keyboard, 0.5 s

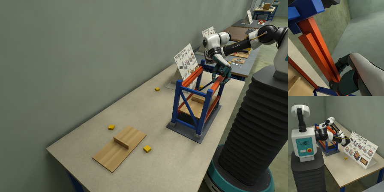R 392 410 751, -33 83 -46, 82 1 -58, 20, tips 15 29 124, 24 65 125, 6 65 125, -10 43 56, -22 42 51. Base. Camera 679, 0 56 83, 100 0 0

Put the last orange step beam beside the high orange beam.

> f10 x15
